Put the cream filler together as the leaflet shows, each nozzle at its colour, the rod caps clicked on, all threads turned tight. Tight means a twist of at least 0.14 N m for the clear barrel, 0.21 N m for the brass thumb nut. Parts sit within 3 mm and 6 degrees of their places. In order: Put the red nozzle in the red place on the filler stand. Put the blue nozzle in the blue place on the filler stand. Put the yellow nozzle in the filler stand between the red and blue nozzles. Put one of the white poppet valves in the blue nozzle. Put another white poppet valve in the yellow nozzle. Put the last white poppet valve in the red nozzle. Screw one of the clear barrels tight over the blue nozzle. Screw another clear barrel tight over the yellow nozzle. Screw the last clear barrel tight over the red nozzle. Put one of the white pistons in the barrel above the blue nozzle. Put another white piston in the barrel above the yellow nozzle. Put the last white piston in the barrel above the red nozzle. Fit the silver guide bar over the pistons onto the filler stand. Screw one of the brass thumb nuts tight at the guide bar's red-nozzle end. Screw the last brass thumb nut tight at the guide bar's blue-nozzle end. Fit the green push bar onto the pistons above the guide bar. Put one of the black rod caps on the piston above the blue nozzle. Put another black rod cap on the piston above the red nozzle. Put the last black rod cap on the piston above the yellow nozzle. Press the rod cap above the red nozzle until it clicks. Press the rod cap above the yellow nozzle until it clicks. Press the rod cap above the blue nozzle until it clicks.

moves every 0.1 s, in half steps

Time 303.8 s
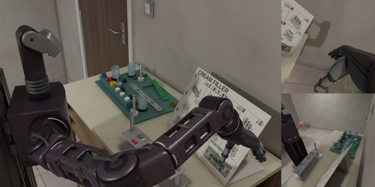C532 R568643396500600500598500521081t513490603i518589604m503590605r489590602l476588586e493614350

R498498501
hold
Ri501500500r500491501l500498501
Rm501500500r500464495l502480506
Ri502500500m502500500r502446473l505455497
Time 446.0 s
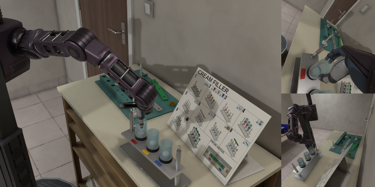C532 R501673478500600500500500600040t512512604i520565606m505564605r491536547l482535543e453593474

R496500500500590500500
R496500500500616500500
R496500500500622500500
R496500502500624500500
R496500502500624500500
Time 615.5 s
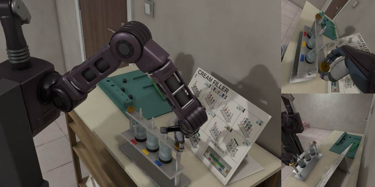C532 R533666435501600500485500599031t512517604i520561605m505561605r492534551l482533547e495572425

R496500502500378500500
R496500502498378501500r500500504l501500501
R496500502498376501500r500500502l501500501e537532531
R496500502498382501500t500504500i500495500m500495500l500500502
R499500503500420500500l500500502
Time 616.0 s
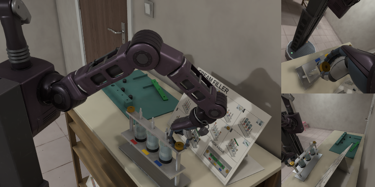C532 R533666435500600500408500539026t512520604i520559605m505559606r492534555l482533549e504580430

R499500503500462500500t500504500i500495500m500495500e511506523
Ri500498499m500498499
Rt501513497i499493498m500494497r500500499l500500499
Rt502523492i498489496m500489495r500500497l501500498
Rt503526490i498486496m499488495
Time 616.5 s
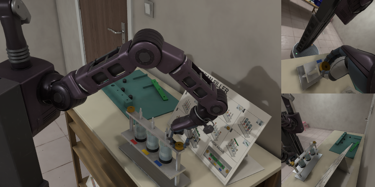C532 R533666435500600500405500531022t513522604i520557605m505557605r492534553l482533549e505580434

Ri498485496m499487495l501500498
R497498499500522500500t502524491r500500498l500500498
R496498500500566500500r500500498
R496498500500604500500r500500498l500500498
R498498501500622500500e474478475
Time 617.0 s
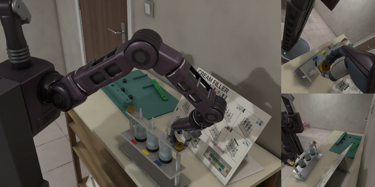C532 R533666435500600500430500572021t510523604i520556605m504555605r492534551l482533546e503579430

R498498501500626500500t505525491r500500498l500501498
R498498501500624500500
R498498501500624500500e456460486
R498498501500626500500t506525491m501489496r500501498l500501498
R498498501499624498500
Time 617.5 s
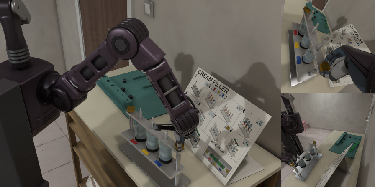C532 R533666435500600500530500595021t511523604i520556605m505555605r492534548l482534544e493570426

R501498502501624497500e441464475
R498498501500604500500t503514496i499492498m500494498
R496498502501558502500t499502500i500499500m499500500r500499501l500500501
Rt499498500i500502500m499502500
Rt500496500i499504500m499503500
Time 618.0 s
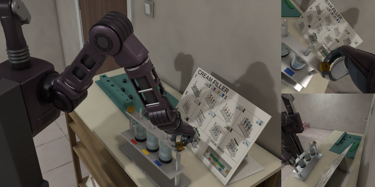C532 R533666435500600500577500563024t510521604i521558606m505557606r492534548l482535544e483565421

Rt501496500m500503500
hold
Rr500500502l500500501
R499500503t501500500r500500503l500500502
R499500503499480498500i500499500r500499503l501498504
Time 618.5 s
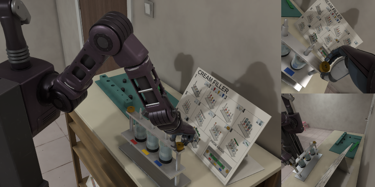C532 R533666435500600500576500565030t511518604i520561606m505560606r492534551l482535545e483565421

R502498504499438498500t501500500r500500505l500499503
R500500504498400501500t501500500r500501503l500500502
R496502502499380503500r500501503l500500501e562536528
R496502502498376501500l501499502
R496500502500376500500
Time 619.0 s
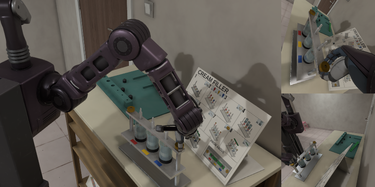C532 R533666435501600500499500600030t512518604i520560606m505560606r492534555l482533549e494571426

R496500502498376501500l500500501
R496500502498376501500l500500501
R496500502498376501500e539536526
R496500502500378500500
R496500502500394500500t500505500i500494499m501494499
